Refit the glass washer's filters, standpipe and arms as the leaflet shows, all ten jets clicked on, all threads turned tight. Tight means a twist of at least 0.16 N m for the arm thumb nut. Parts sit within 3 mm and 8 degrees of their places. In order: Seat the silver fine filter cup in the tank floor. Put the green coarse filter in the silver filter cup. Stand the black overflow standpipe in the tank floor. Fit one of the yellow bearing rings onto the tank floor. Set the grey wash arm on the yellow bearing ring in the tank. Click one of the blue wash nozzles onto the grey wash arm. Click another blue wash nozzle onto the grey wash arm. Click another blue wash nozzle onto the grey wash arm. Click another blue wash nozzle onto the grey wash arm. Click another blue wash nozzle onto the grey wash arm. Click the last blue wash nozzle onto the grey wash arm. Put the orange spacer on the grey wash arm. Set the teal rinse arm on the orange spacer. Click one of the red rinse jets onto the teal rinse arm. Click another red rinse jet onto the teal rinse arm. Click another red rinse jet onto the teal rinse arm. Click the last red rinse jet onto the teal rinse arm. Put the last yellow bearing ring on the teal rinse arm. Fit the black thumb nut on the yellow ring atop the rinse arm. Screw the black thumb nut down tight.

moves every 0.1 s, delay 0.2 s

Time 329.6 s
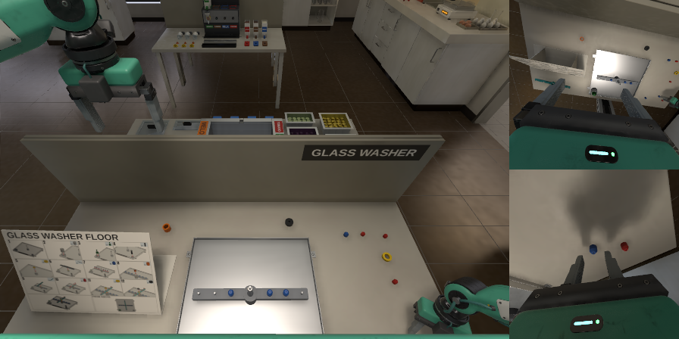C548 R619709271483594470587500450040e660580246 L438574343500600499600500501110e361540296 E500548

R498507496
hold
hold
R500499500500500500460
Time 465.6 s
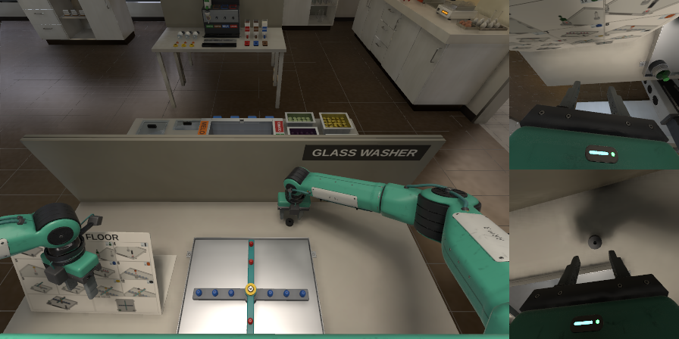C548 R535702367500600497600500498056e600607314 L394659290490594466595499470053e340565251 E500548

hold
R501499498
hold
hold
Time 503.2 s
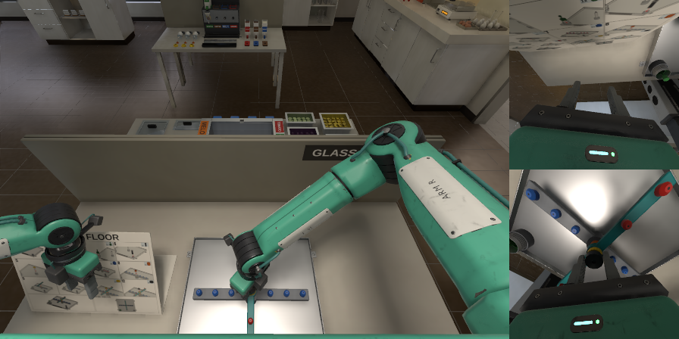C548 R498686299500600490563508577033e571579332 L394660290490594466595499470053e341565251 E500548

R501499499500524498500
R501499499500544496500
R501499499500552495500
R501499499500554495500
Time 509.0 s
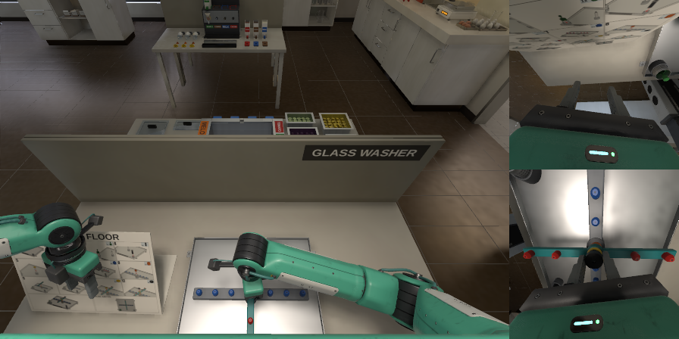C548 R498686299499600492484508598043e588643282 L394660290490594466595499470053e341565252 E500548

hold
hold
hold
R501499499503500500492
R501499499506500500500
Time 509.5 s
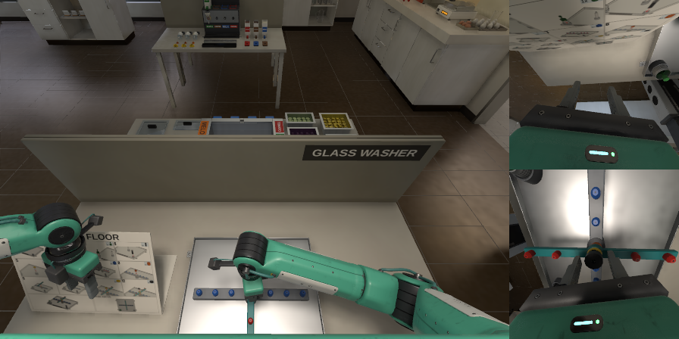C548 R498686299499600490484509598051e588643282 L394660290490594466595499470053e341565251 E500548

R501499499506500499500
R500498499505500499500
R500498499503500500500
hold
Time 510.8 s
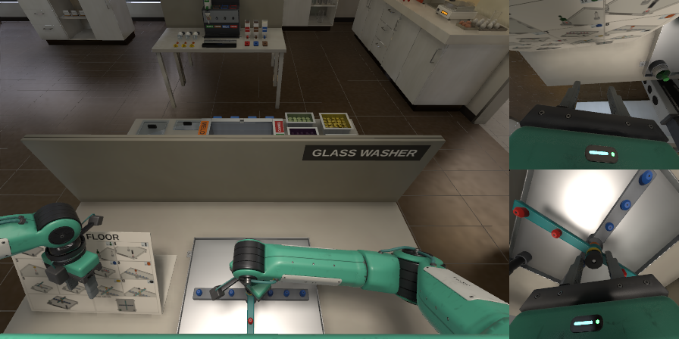C548 R498686299501600500423501564043e590634294 L394660290490594466595499470053e341565251 E500548

R501499499500450501500e498475526
R501499499500450500500
R500499499500449500500
R500499498499449500500
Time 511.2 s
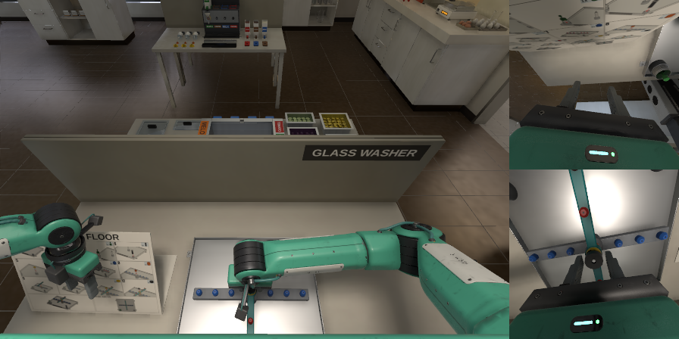C548 R498686299500600500402500482043e590621308 L394660290490594466595499470053e341565251 E500548

R501499498500449500500
R501499499500449500500
R501499499500449500500e489473520
R501499499500450500500
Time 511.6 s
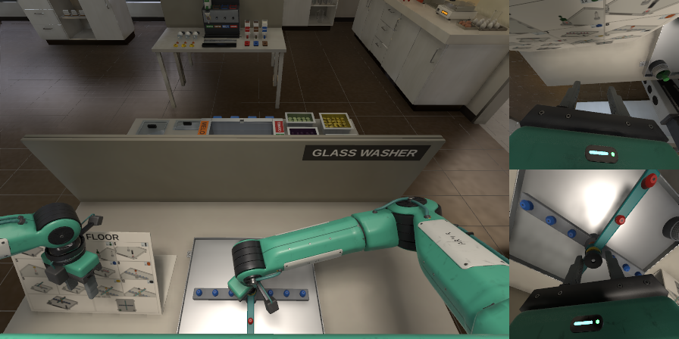C548 R498686299500600500436500423043e588613315 L394660290490594466595499470053e341565251 E500548

R500499499500450500500
R500499499499449500500
R501499499500449500500
R501499499500449500500
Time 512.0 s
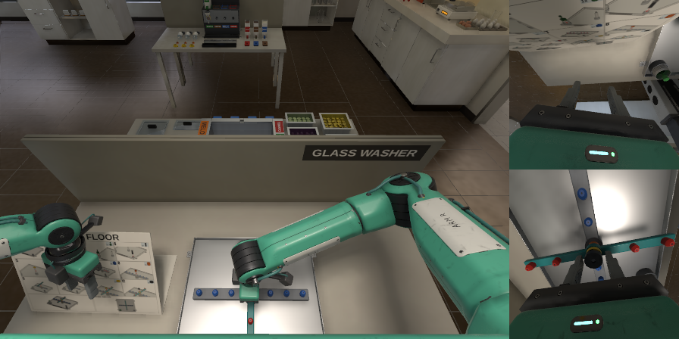C548 R498686299500600500518500402043e582599324 L394660290490594466595499470053e341565251 E500548

R501499499500449500500e483472514
R501499499500449500500
R501499499500449500500
R501499499500449500500
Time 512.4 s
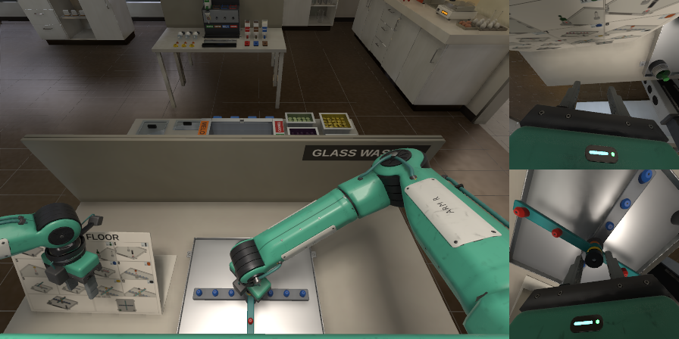C548 R498686299500600500576500435043e576591329 L394660290490594466595499470053e341565251 E500548

R501499499500450500500
R501499498500450500500e485482505
R501499499500449500500e491491502
R501499499500449499500e498500500
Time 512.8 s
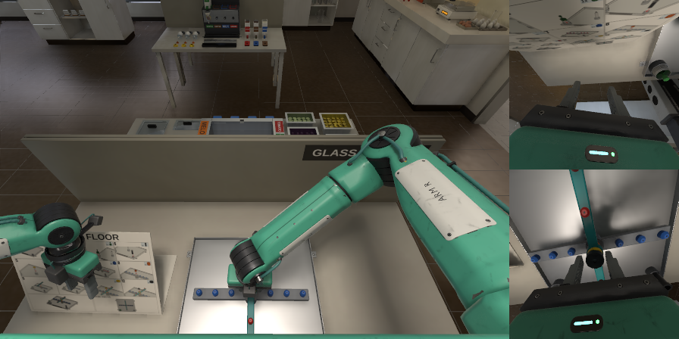C548 R498686299500600500599500517043e567578333 L394660290490594466595499470053e341565251 E500548

R501499499500453500500e499500500
R501499499500471500500e499499500
R501499499500490500500
hold
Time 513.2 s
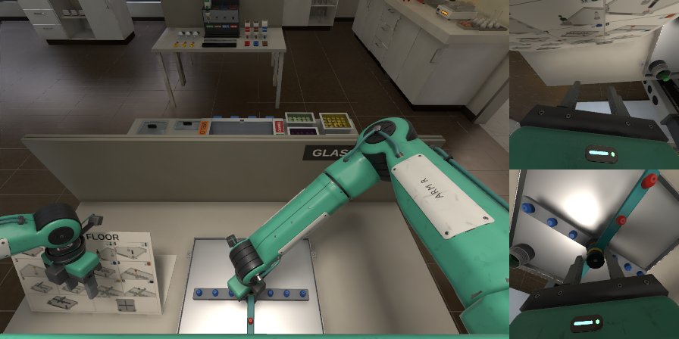C548 R498686299500600500568500574043e567578333 L394660290490594466595499470053e341565251 E500548

R501500499500500500460
R501500499500500500460
R501499499500500500465
hold
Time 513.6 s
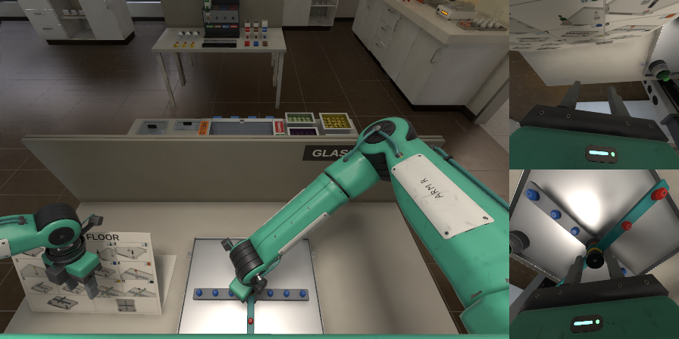C548 R498686299500600500561500580035e567578333 L394660290490594466595499470053e341565251 E500548

R500499498500504500500
R500499498500523500500
R500499498500544501500
R500499498500554500500
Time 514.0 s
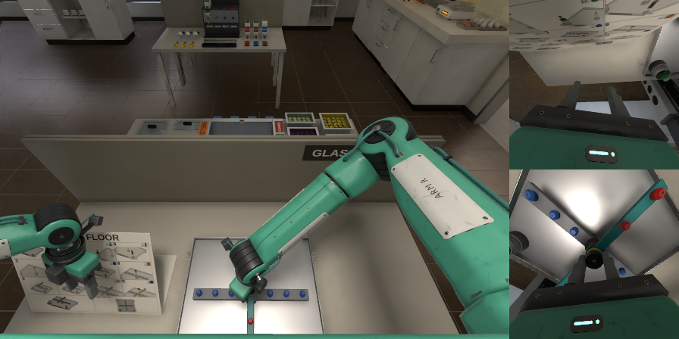C548 R498686299501600500562500578032e567578333 L394660290490594466595499470053e341565251 E500548

R500499498500556500500
R500499498500556500500
R500499498500555500500
R500499498500555501500
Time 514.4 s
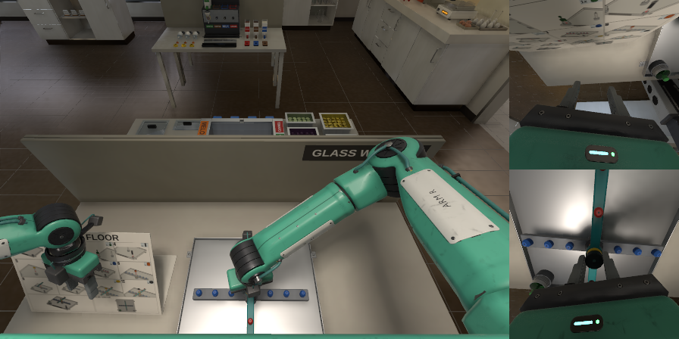C548 R498686299501600500600499505032e577592328 L394660290490594466595499470053e340565251 E500548

R499500498500556501500
R499500498500556500500
R499500498500555501500
R499500498500555501500
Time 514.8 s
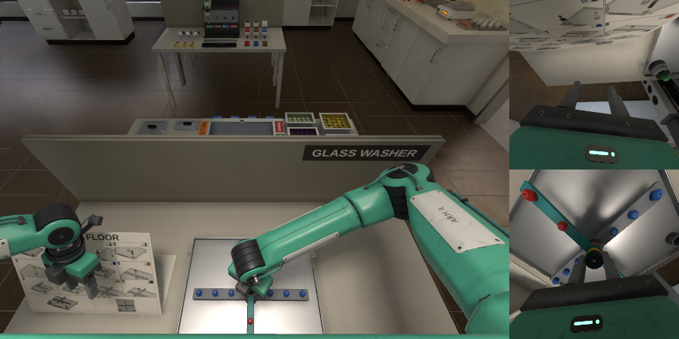C548 R498686299501600500578499437032e583601323 L394660290490594466595499470053e340565251 E500548

R499500498500556501500
R499500498500556501500e508525481
R499500499500556501500
R500500499500557500500
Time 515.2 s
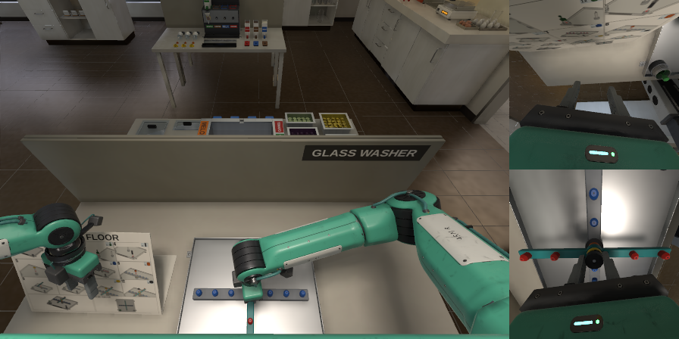C548 R498686299501600500506499400032e588613315 L394660290490594466595499470053e340565251 E500548

R502500498500558500500
R502500498500557500500
R501500497500558500500
R501500497500558500500
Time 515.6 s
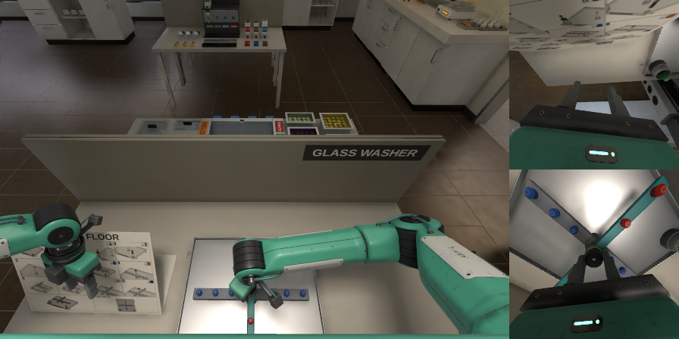C548 R498686299500600500431500427034e591623305 L394660290490594466595499470053e341565251 E500548

R500500498500558500500
R500501499500558500500e497518477
R500501499500557500500e499507491
R501501499500558500500e499504494
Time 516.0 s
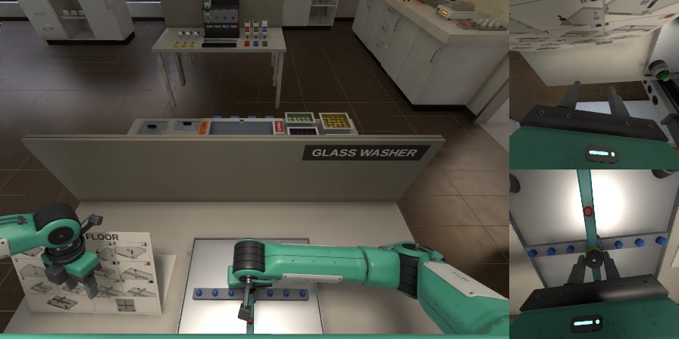C548 R498685299500600500400500504033e590635293 L394659290490594466595499470053e340565251 E500548

R501500499500557500500e498506493
R501500499500557500500
R501500499500554500500e493518474
R501500499501534500500
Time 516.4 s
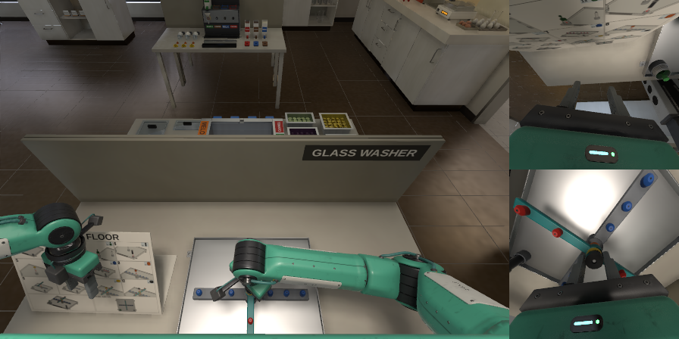C548 R498686299500600499436501576034e590637290 L394660290490594466595499470053e341565251 E500548

hold
hold
hold
R502500499500502500518
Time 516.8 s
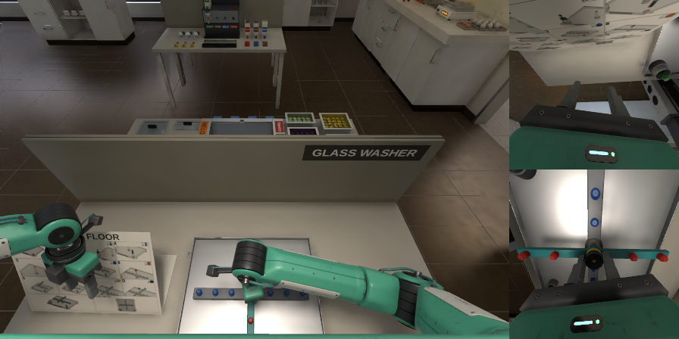C548 R498686299500600500480500598033e589642282 L394660290490594466595499470053e341565252 E500548

hold
hold
hold
hold
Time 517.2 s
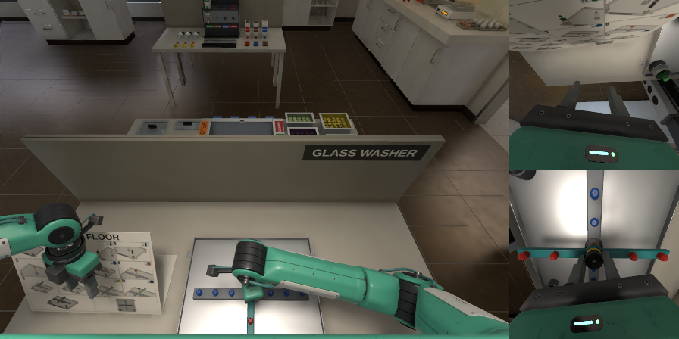C548 R498686299500600500481500598032e589642282 L394660290490594466595499470053e341565252 E500548

hold
R500499499500500500500
hold
hold
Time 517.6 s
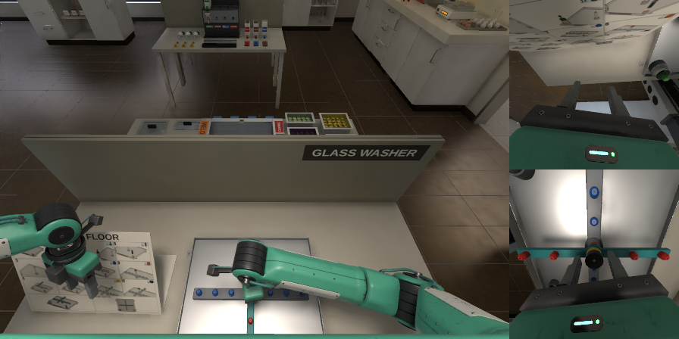C548 R498686299500600500482500598051e589642282 L394660290490594466595499470053e341565252 E500548

hold
R501491499
R502482500500500500529
R502476506
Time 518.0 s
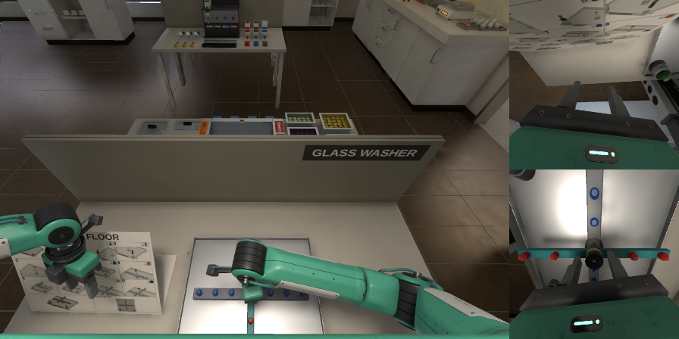C548 R498686299500600500482500598051e589642282 L394660290490594466595499470053e341565251 E500548

R503472514
R503467521
R503464524
R503465516
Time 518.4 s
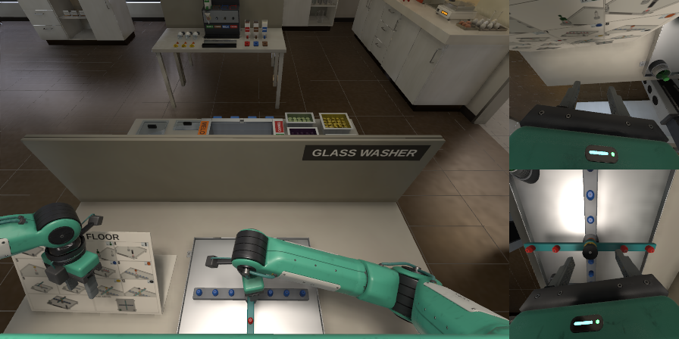C548 R498676302500600500482500598080e588640286 L394660290490594466595499470053e341565252 E500548

R502467503e494491515
R500470487e496488518
R498474476e495490514
R498484475e494497505
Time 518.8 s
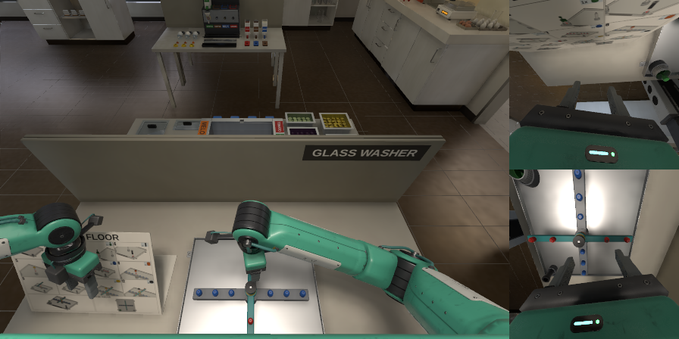C548 R499661309500600500482500598080e586636293 L394660290490594466595499470053e341565251 E500548

R499493479e496501501
R500498487
hold
hold
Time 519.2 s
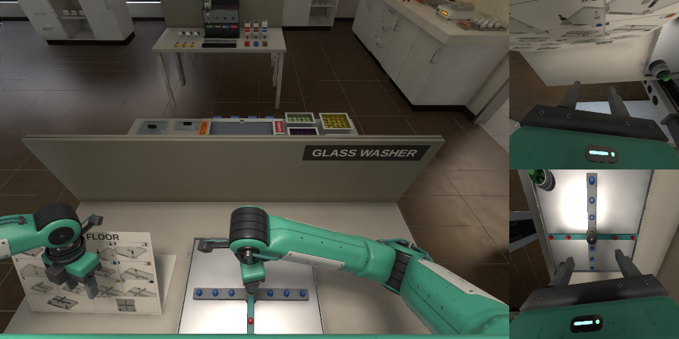C548 R498654300500600500482500598080e584634297 L394660290490594466595499470053e341565252 E500548

hold
hold
hold
hold
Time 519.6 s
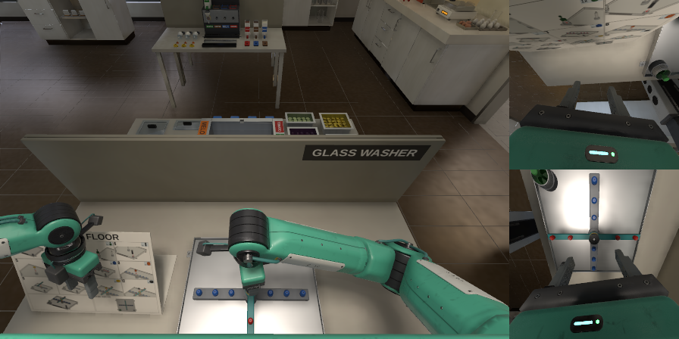C548 R498653299500600500482500598080e584634296 L394660290490594466595499470053e341565251 E500548

hold
hold
hold
hold
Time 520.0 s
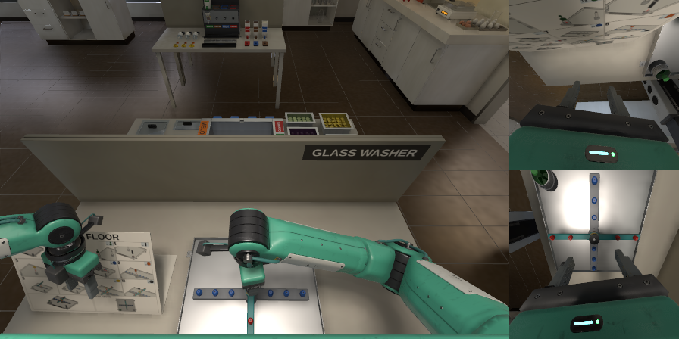C548 R498653299500600500482500598080e584634296 L394660290490594466595499470053e341565251 E500548

hold
hold
hold
hold
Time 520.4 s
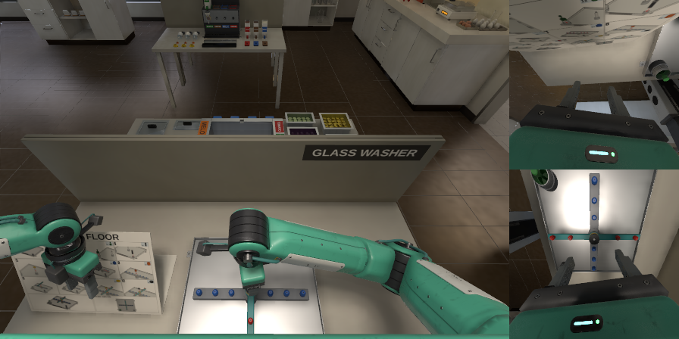C548 R498653299500600500482500598080e584634296 L394660290490594466595499470053e341565251 E500548

done
